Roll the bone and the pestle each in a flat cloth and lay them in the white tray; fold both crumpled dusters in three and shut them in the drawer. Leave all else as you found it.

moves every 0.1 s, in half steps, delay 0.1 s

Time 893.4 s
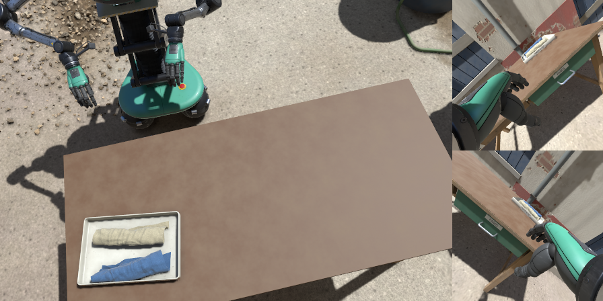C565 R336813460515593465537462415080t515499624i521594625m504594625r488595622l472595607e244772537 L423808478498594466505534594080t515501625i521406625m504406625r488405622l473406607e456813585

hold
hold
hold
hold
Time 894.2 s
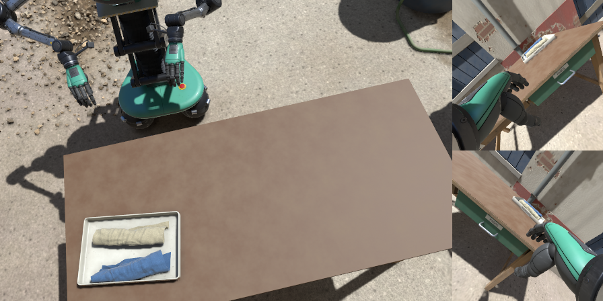C565 R336813460515593466537463415080t515499624i521594625m504594625r488595622l472595607e244771538 L423808478498594466505534594080t515501625i521406625m504406625r488405622l473406607e456813585

R500498500
done
